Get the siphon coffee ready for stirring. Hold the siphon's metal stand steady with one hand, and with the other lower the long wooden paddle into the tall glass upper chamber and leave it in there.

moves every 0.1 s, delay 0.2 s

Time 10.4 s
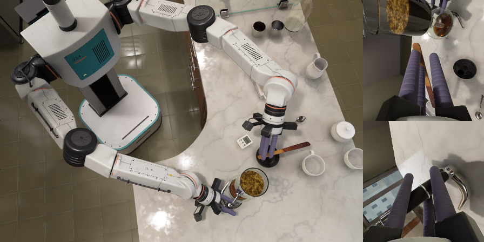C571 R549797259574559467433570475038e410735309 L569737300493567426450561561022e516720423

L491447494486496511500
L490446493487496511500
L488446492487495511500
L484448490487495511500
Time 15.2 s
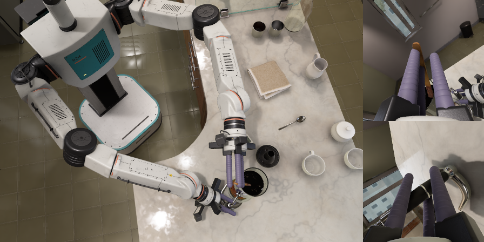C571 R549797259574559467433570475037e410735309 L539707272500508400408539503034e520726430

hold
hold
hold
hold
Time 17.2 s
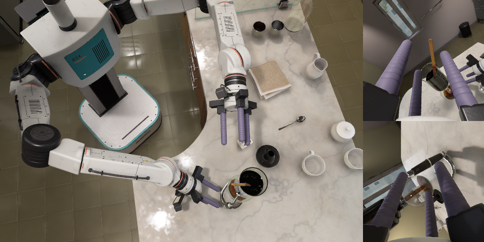C571 R529778268574558467433570475060e390709304 L539693300500508400408540503062e525720456

hold
hold
hold
R498498500
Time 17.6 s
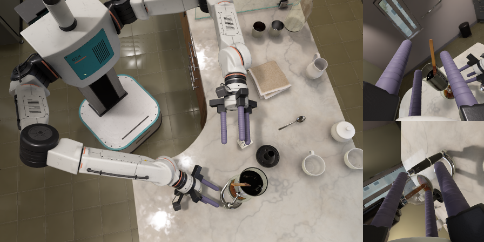C571 R529777268574559467433570475060e389708304 L539692301500508400408540503062e525719456

hold
R499499500
hold
hold
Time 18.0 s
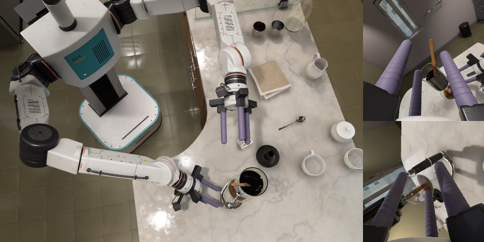C571 R529777268574559467433570475060e389708304 L539692301500508400408540503062e525719456

hold
hold
hold
hold
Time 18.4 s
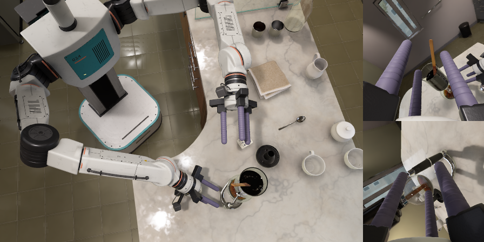C571 R529777268574559467433570475060e389708304 L539692301500508400408540503062e525719456

hold
hold
hold
hold
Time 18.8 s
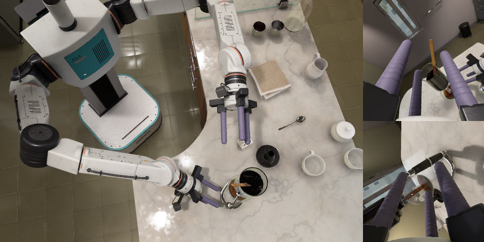C571 R529777268574559467433570475060e389708304 L539692301500508400408540503062e525719456

hold
hold
hold
hold
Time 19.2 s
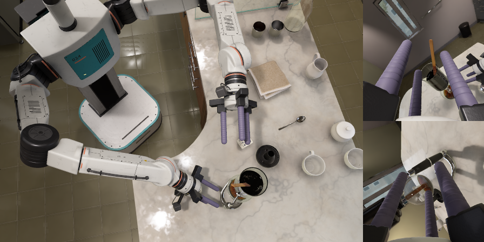C571 R529777268574559467433570475060e389708304 L539692301500508400408540503062e525719456

hold
hold
hold
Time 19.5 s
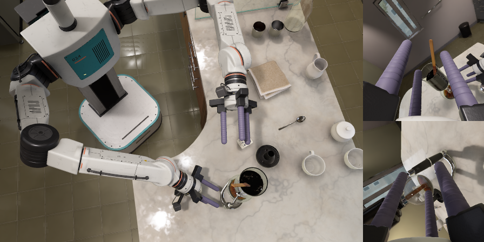C571 R529777268574559467433570475060e389708304 L539692301500508400408540503062e525719456

hold
hold
hold
hold
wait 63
done
